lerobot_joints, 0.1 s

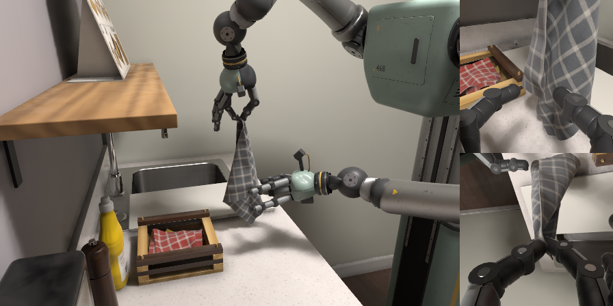R joints 126 -3 -132 80 -78 50 162, 521 -89 1260, -22 -26 -94, 97 -14 -19, 0, tips 0 1 142, 23 78 145, 0 11 149, -23 78 145. L joints 30 40 -94 116 42 -23 120, 483 -31 1075, 77 -60 -21, -62 -79 -1, 33, tips 0 26 145, 23 -101 131, 0 -24 146, -23 -101 131. Torso joints 938. Base. Camera 774 753 1465, -23 -91 -33, -97 25 -1
{"right_j1.pos": 125.9, "right_j2.pos": -2.7, "right_j3.pos": -131.8, "right_j4.pos": 80.3, "right_j5.pos": -78.1, "right_j6.pos": 50.4, "right_j7.pos": 161.6, "right_grip.pos": 0, "right_thumb_x.pos": 0.0, "right_thumb_y.pos": 0.7, "right_thumb_z.pos": 141.9, "right_index_x.pos": 23.0, "right_index_y.pos": 77.9, "right_index_z.pos": 144.6, "right_middle_x.pos": 0.0, "right_middle_y.pos": 10.7, "right_middle_z.pos": 149.1, "right_ring_x.pos": -23.0, "right_ring_y.pos": 77.8, "right_ring_z.pos": 144.9, "left_j1.pos": 30.5, "left_j2.pos": 39.6, "left_j3.pos": -93.5, "left_j4.pos": 115.8, "left_j5.pos": 41.6, "left_j6.pos": -23.1, "left_j7.pos": 120.4, "left_grip.pos": 26, "left_thumb_x.pos": 0.0, "left_thumb_y.pos": 26.2, "left_thumb_z.pos": 145.0, "left_index_x.pos": 23.0, "left_index_y.pos": -100.6, "left_index_z.pos": 131.0, "left_middle_x.pos": 0.0, "left_middle_y.pos": -24.3, "left_middle_z.pos": 146.2, "left_ring_x.pos": -23.0, "left_ring_y.pos": -101.1, "left_ring_z.pos": 130.6, "t1.pos": 938.4, "forward.pos": 0.0, "left.pos": 0.0, "turn_left.pos": 0.0}

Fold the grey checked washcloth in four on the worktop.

{"right_j1.pos": 125.9, "right_j2.pos": -2.6, "right_j3.pos": -131.8, "right_j4.pos": 80.3, "right_j5.pos": -78.1, "right_j6.pos": 50.4, "right_j7.pos": 161.6, "right_grip.pos": 0, "right_thumb_x.pos": 0.0, "right_thumb_y.pos": 22.5, "right_thumb_z.pos": 127.4, "right_index_x.pos": 23.0, "right_index_y.pos": 77.7, "right_index_z.pos": 144.7, "right_middle_x.pos": 0.0, "right_middle_y.pos": -34.5, "right_middle_z.pos": 115.5, "right_ring_x.pos": -23.0, "right_ring_y.pos": 77.8, "right_ring_z.pos": 144.8, "left_j1.pos": 31.6, "left_j2.pos": 38.5, "left_j3.pos": -93.4, "left_j4.pos": 114.4, "left_j5.pos": 40.7, "left_j6.pos": -23.5, "left_j7.pos": 121.7, "left_grip.pos": 26, "left_thumb_x.pos": 0.0, "left_thumb_y.pos": 26.3, "left_thumb_z.pos": 144.8, "left_index_x.pos": 23.0, "left_index_y.pos": -103.3, "left_index_z.pos": 128.4, "left_middle_x.pos": 0.0, "left_middle_y.pos": -24.4, "left_middle_z.pos": 146.1, "left_ring_x.pos": -23.0, "left_ring_y.pos": -102.1, "left_ring_z.pos": 129.8, "t1.pos": 938.4, "forward.pos": 0.0, "left.pos": 0.0, "turn_left.pos": 0.0}
